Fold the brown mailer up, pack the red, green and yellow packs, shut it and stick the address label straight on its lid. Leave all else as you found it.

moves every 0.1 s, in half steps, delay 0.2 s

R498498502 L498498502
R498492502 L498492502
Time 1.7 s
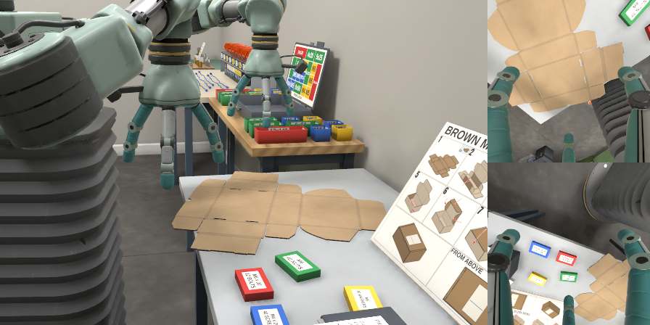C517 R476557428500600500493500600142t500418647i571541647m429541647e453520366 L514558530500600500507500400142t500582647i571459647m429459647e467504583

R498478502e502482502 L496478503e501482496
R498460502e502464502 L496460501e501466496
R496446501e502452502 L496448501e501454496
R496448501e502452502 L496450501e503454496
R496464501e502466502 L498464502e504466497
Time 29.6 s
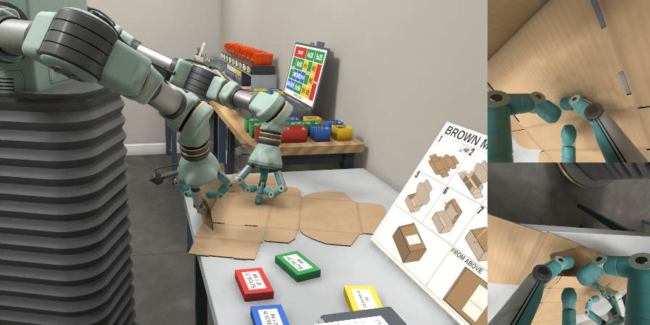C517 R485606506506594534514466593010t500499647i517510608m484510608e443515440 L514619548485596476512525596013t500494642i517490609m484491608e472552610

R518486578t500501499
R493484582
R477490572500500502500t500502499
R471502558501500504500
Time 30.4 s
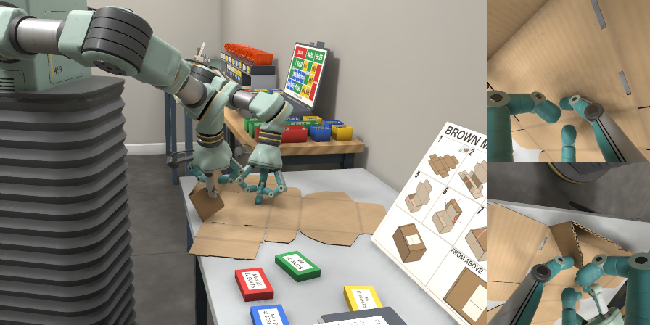C517 R485605525503594534515466593010t500500646i517510608m484510608e453514453 L514619548485596476512525596013t500494642i517490609m484491608e472552610

R467532525
R468532518
R478524513
R489508506t500499501
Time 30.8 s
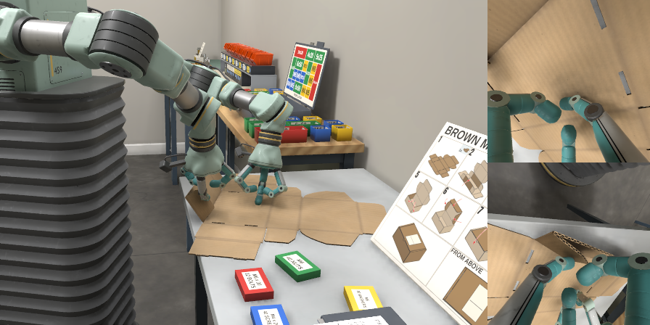C517 R480610529502594534515466593011t500502646i517510608m484510608e454516456 L514619548485596476512526596013t500494642i517490609m484491608e472552610

R505466493500500498500
R519426479499500494500t500498501
R531404460497502490500
R537408443492500489500
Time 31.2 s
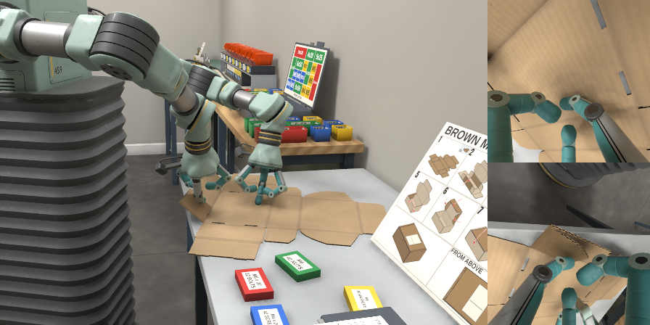C517 R480607529503594534514466593010t500501647i517510608m484510608e453514455 L514619548484596476512526596013t500494642i517490609m484491608e472552610

R548430421488500485500
R562458405485502482500e471462462
R578492401493510479500e470496458
R590522403503518477500
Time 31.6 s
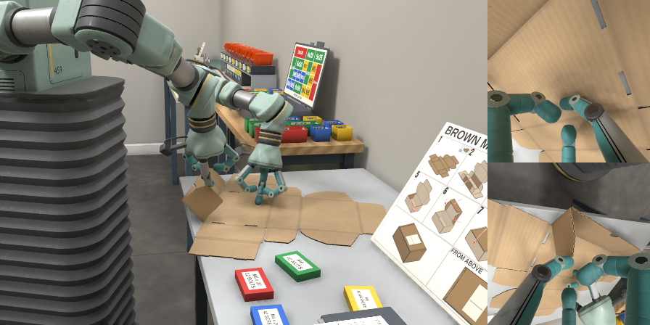C517 R487595518511595529512469594010t500500647i517510608m484510608e449504449 L514619548485596476511526596013t500494642i517490609m484491608e472552610

R597542408513524476500
R599552410519526473500
R601556412521528473500
R600560414522528471500
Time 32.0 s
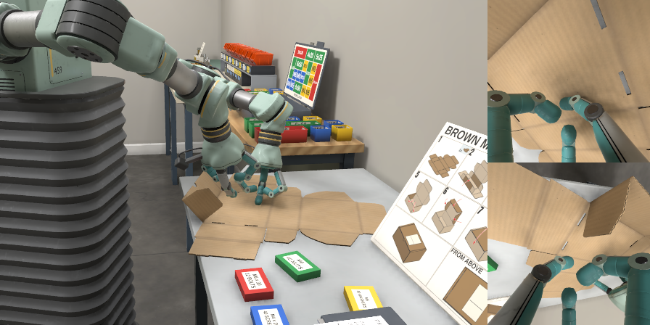C517 R502599504525592531518464591010t500500647i517510608m484510608e444511441 L514619548485596476511526596013t500494642i517490609m484491608e472552610

R593572423524526471500
R580580435526524470500
R556566454519518477500
hold
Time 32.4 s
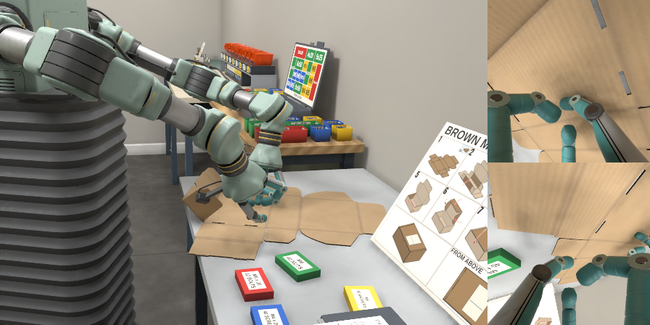C517 R517610492543582538524449583010t500500647i517510608m484510608e440526437 L514619548485596476511525596013t500494642i517490609m484491608e472552610

hold
R504504499502502498500
hold
hold
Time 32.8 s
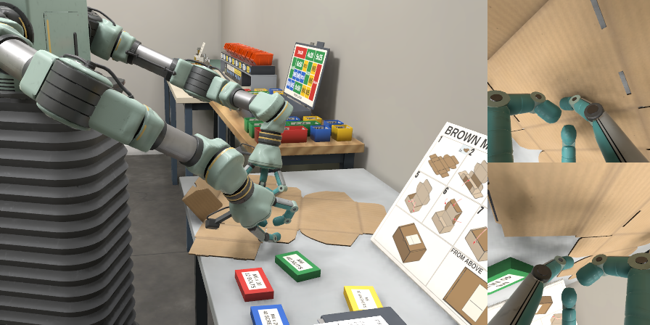C517 R521614488550577540525444579010t500500647i517510608m484510608e438533437 L514619548485596476511525596013t500494642i517490609m484491608e472552610

hold
R501514506
R504526512
R504528518e513518520
R505520520e513510519
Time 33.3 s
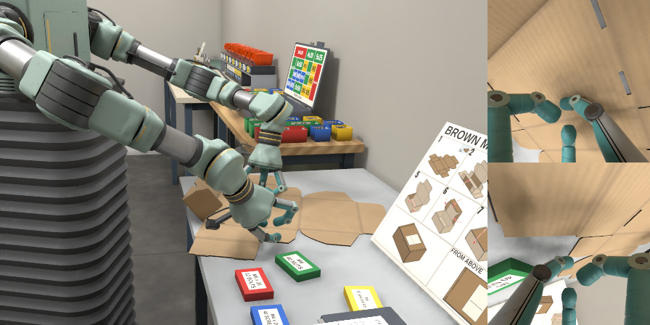C517 R521615488550577540525443578010t500500647i517510608m484510608e438534438 L514619548485596476511525596013t500494642i517490609m484491608e472552610

R505508520e514502516
R503502520e512498513
R502494516e509494509
R502486514502496500500e504494503
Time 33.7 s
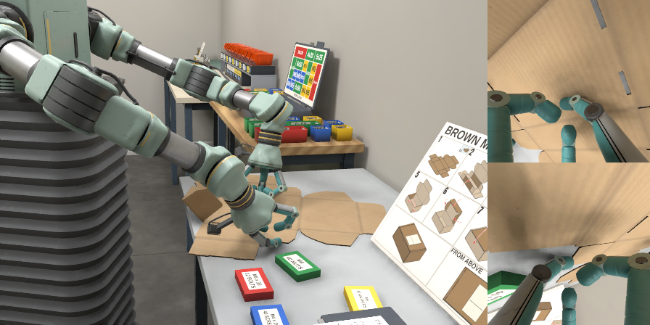C517 R522618491550577540525443579010t500500647i517510608m484510608e440535440 L514619548485596476512525596013t500494642i517490609m484491608e472552610

R502476514508490497500e491512493
R504468512515482492500t500503498e472538484
R504462514522474487500t500505497e459566481
R506458517528468484500t500507496e459580491
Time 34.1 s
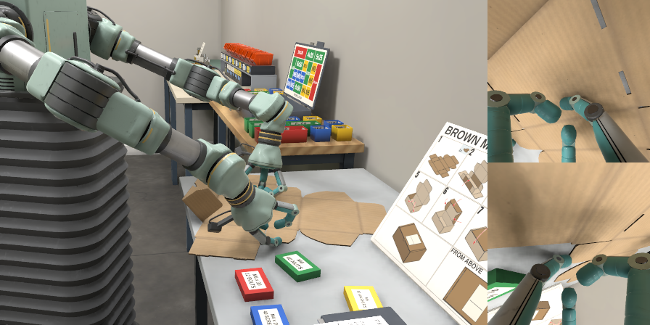C517 R522616492549576542523442578013t500495649i517510608m484510608e439536439 L514619548485596477512525596013t500494642i517490609m484491608e472552610

R508458527532464484500e473580508
R511460539528462484500t500508496
R514466559513464492500t500507497
R514474575494468499500t500504499
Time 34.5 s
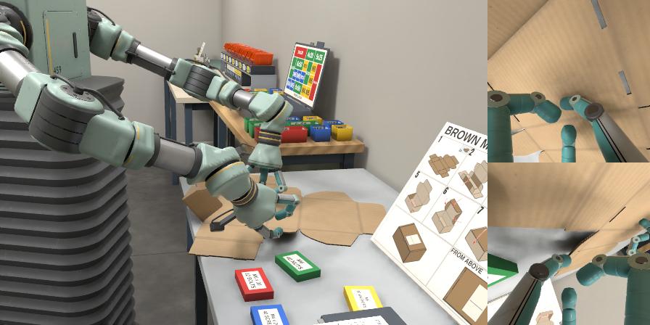C517 R522610493546566559506431572010t500499646i517510608m484510608e434546438 L514619548485596477512525596013t500494642i517490609m484491608e472552610

R513484583474476505500
R511494581461486509500t500498502
R509502582455496510500t500492505
R509512582451502511500t500490507e576414573
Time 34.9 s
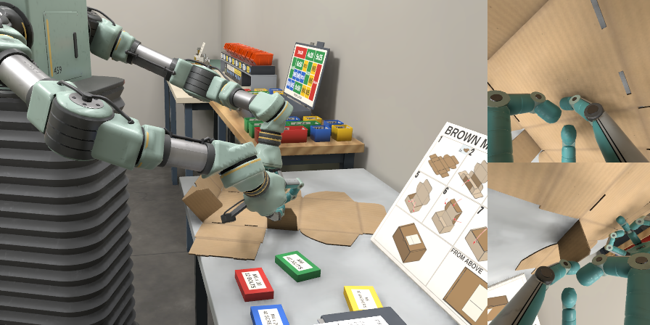C517 R525605503537567564494433574018t500512639i517510608m484510608e441543445 L514619548485596476511525596013t500494642i517490609m484491608e472552610

R509524580451508509500t500488508e576418589
R512528577452512506500t500491505e574428605
R511540567454514506500t500492504e563450613
R509546555460512505500t500493504e553476612
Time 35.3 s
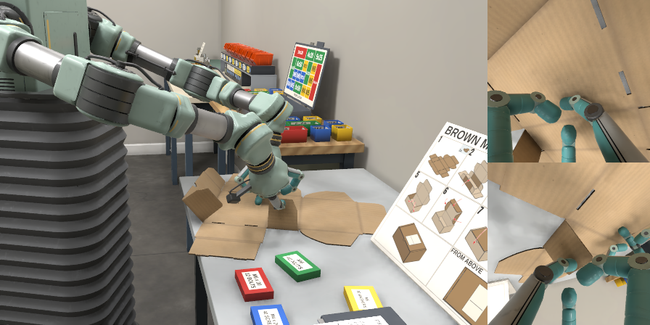C517 R526608515534583545498453588012t500503645i517510608m484510608e453530457 L514619548484596476511526596013t500494642i517490609m484491608e472552610

R505518522484506502500e520490546
R500482486510498499500t500498501e491502477
R493458450530492496500
R489454429538490495500
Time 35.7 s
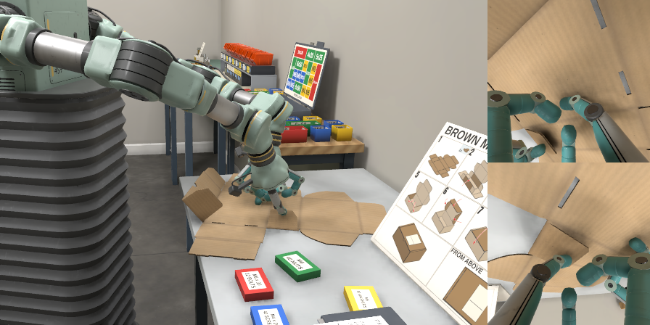C517 R527613523534590528504469595013t500496649i517510608m484510608e458527467 L514619548484596476512526596013t500494642i517490609m484491608e472552610

R479462406526498501500t500501499
R469470387511508507500t500503498
R450478380502518512500t500504498e448470412
R430490380500526516500
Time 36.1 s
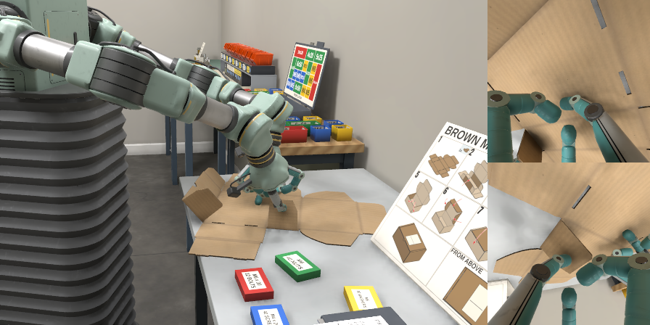C517 R525606512533584543500454589012t500496649i517510608m484510608e449529451 L514619548485596476512525596013t500494642i517490609m484491608e472552610

R416496382504530518500
R410502383507532519500
R408510387509532519500
R407522393507534519500e420490428
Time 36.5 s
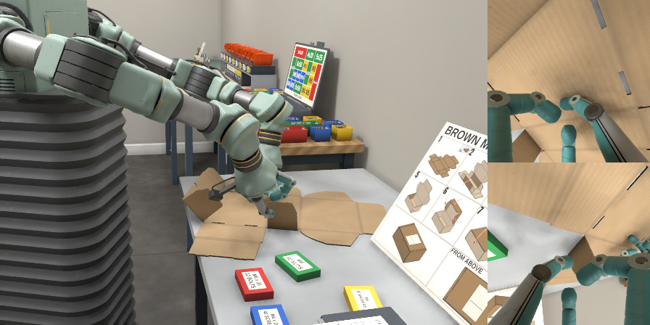C517 R515605492532586540516454587010t500500647i517510608m484510608e439524436 L514619548485596476511526596013t500494642i517490609m484491608e473552610

R405542408507536519500e425498439
R409558421507538519500e431508451
R433550448506528513500e456512470
R460532473
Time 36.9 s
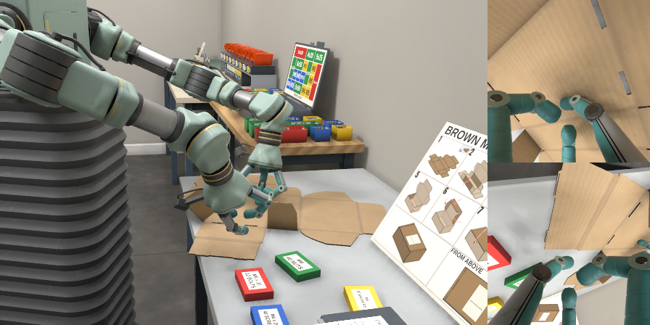C517 R500608475531588537536453581010t500500647i517510608m484510608e426523425 L514619548485596477512525596013t500494642i517490609m484491608e472552610

hold
hold
hold
hold
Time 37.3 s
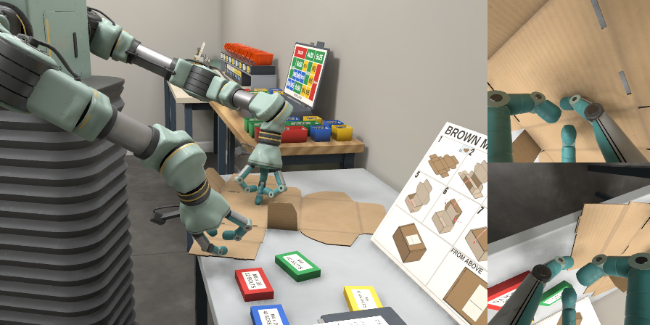C517 R493614470531588536546453576010t500500647i517510608m484510608e423524422 L514619548485596476512525596013t500494642i517490609m484491608e472552610

R503514506
R504528512
R504530518
R505522520
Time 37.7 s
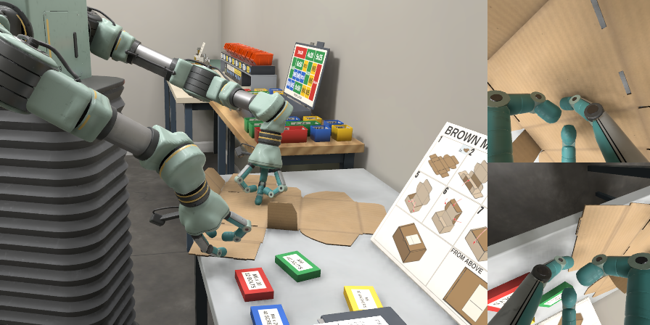C517 R493616471530588536546453576010t500500647i517510608m484510608e424525423 L514619548485596476512525596013t500494642i517490609m484491608e472552610

R505510522500502500500
R505504522
R502496516
R502492514
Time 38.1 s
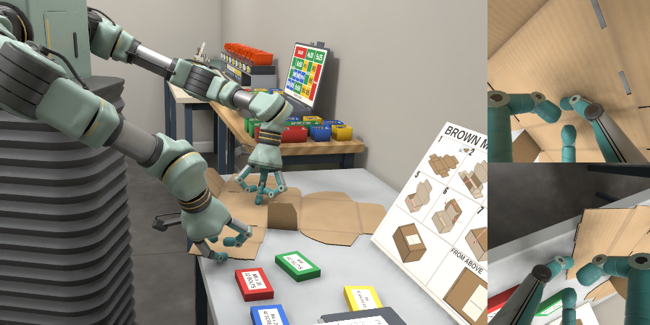C517 R494618473531588536546454575010t500500647i517510608m484510608e425526425 L514619548485596476512525596013t500494642i517490609m484491608e472552610

R502488512
R501484510502498500500
R501476508506492497500t500504498
R501468506513484492500t500506497
